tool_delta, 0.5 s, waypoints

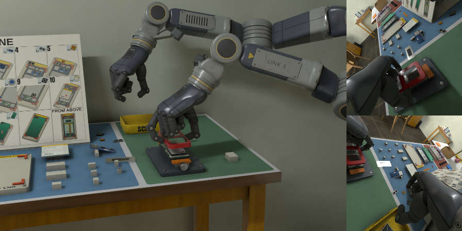R -111 275 1170, 0 100 0, -65 0 -76, 29, tips 16 16 107, 16 77 108, 6 43 74, -10 40 66, -21 39 59. L -2 332 991, 0 100 0, 97 0 24, 28, tips 16 -17 109, 16 -77 109, 6 -45 63, -10 -43 55, -22 -42 50. Camera 375, 0 26 97, 100 1 0

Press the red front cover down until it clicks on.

R500500500500500501501t499501500i500500500m500500499r500500500l501500499 L500499516501497499485t500491498i501510497m500500500r500500500l500500500
